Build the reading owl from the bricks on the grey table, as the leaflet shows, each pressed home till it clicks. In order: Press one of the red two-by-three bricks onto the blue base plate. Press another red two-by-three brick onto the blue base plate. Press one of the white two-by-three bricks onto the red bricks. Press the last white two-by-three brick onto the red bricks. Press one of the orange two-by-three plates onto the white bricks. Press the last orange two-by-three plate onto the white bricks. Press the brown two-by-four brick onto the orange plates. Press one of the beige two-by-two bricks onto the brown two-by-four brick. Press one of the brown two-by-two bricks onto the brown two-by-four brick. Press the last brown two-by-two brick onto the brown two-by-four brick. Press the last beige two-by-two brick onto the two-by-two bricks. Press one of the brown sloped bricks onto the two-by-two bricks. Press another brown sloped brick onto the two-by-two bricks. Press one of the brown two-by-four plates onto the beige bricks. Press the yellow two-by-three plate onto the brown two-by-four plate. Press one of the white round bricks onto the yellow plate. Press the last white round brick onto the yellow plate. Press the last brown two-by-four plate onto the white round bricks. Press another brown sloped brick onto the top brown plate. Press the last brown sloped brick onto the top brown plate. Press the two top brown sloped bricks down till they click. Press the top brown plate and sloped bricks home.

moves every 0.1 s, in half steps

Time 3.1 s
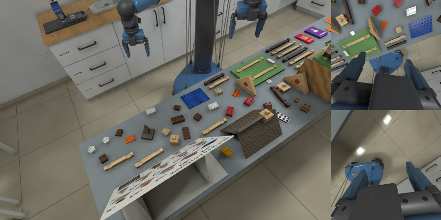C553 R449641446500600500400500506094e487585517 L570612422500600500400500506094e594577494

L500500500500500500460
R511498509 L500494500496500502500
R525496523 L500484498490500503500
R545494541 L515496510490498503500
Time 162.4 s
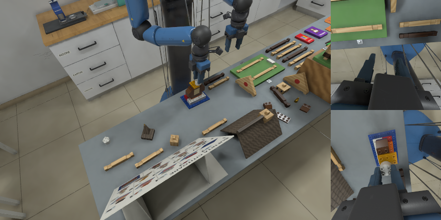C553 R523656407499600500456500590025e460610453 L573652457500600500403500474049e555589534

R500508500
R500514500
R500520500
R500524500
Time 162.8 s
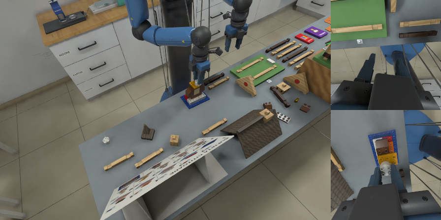C553 R523657407499600499456500590025e460610453 L573652457500600500403500474049e555589534

R500528500
R498530500
R498528500
R498516500
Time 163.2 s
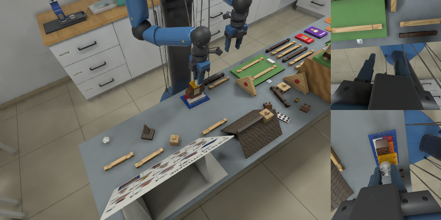C553 R523657407500600499456500590025e460610453 L573652457500600500403500474049e555589534

R498504500
R500500500
hold
hold
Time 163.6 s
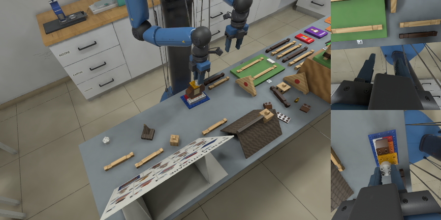C553 R523657406499600500456500590025e460610453 L573652456500600500403500474049e555589534

hold
hold
hold
hold
R498500500500500500510
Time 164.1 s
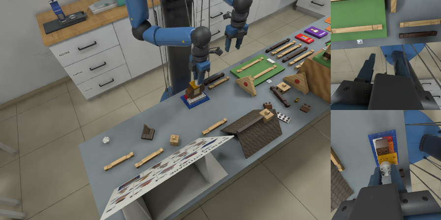C553 R523657406500600500456500590025e460610453 L573652457500600500403500474049e555589534

R498500500500500500509
R500500500
hold
R498490500
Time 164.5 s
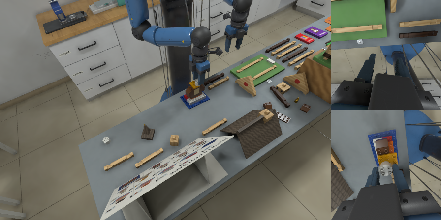C553 R523657406500600500456500590034e460610453 L573652457500600500403500474049e555589534

R494470499
R473470492500496500500
R437490480500492500500
R412508473500490500504
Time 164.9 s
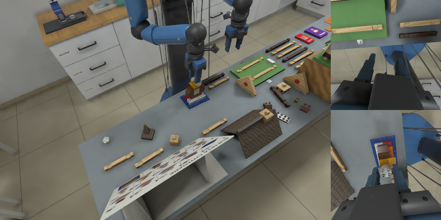C553 R519652405500600500454500589034e457610456 L574652457500600500403500474049e555589534

R404514471500488500500
R402516471500486500500
R402518471500484502500
R404518469498482502500
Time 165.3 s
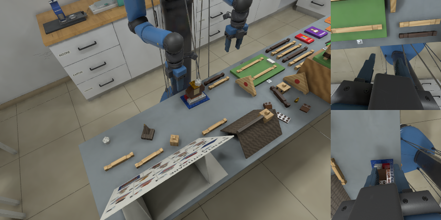C553 R494656398500600500444500583038e455609466 L573652457500600500403500474049e555589534

R405516467498480502500
R403518465500480502500
R404518463500480502500
R405518457500478502500
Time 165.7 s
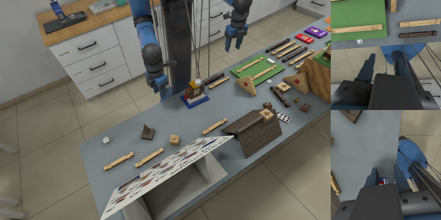C553 R474659390500600500432500574038e461608469 L573652457500600500403500474049e555589534

R407518456500478502500
R408516452500478502500
R411516448500478502500
R412518444500480502500
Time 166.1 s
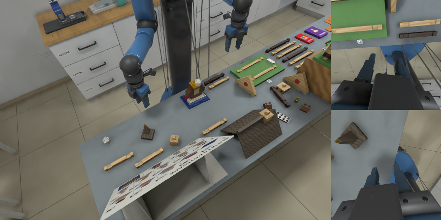C553 R453663380500600500421500561038e466610459 L573652457500600500403500474049e555589534

R412518442500480502500
R415516439500480502500
R417516437500480502500
R420516436500482500500
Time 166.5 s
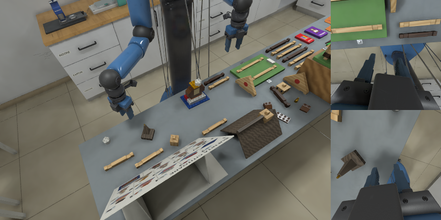C553 R437667369500600500414500550038e462610442 L573652457500600500403500474049e555589534

R420514436500484500500
R422514436498484502500
R422516436498486502500
R430520444500490502500
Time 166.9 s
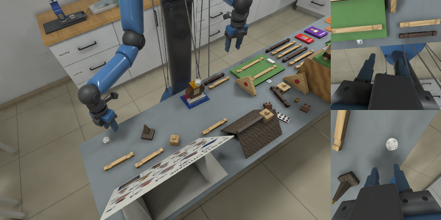C553 R417671353501600500407501538038e452606425 L573652457500600500403500474049e555589534

R446524456500492502500
R465528472
R485528486
R497522497
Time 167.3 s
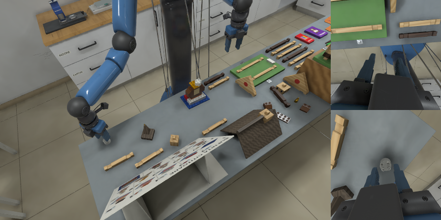C553 R409677346500600500406500534038e446601415 L573652456500600500403500474049e555589534

R502510500
R502502500500500500500
hold
hold
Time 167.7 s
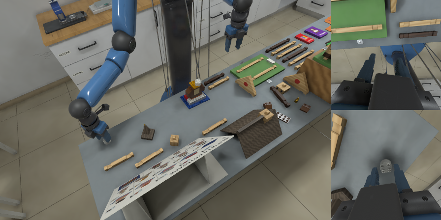C553 R409679346500600500406500534038e446601415 L573652457500600500403500474049e555589534

R502510500500500500492
R502520502
R502516502
R500508500
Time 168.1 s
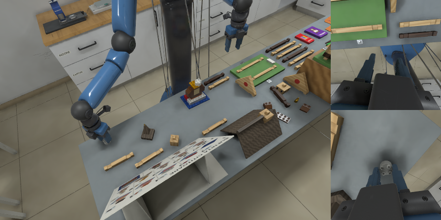C553 R409682347500600500406500534030e445601415 L573652457500600500403500474049e555589534

R500504500
hold
hold
R500500500500500500470
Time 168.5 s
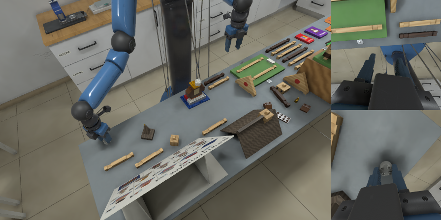C553 R409682347500600500406500534025e445601414 L573652457500600500403500474049e555589534

hold
hold
hold
R505490503
R513476507500502500500
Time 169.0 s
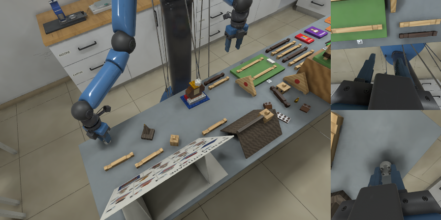C553 R410681347500600500406500534025e446601415 L573652457500600500403500474049e555589534

R533466517500504500500
R559464531500508500500
R579466542500512500500
R586468547500514500500
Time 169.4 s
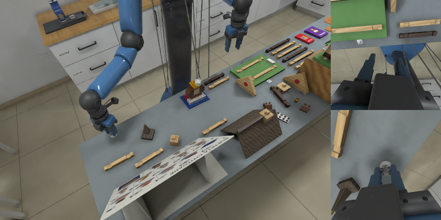C553 R421674353500600500408500540025e454607426 L573652457500600500403500474049e555589534

R588470548500516500500
R588472548500518498500
R588474546500520498500
R588474546500522498500
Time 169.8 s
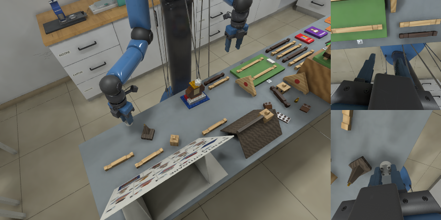C553 R440667363499600499415500552025e462610441 L573652457500600500403500474049e555589534

R588474546500522498500
R588474548500522498500
R590474548502522498500
R590474548502522498500
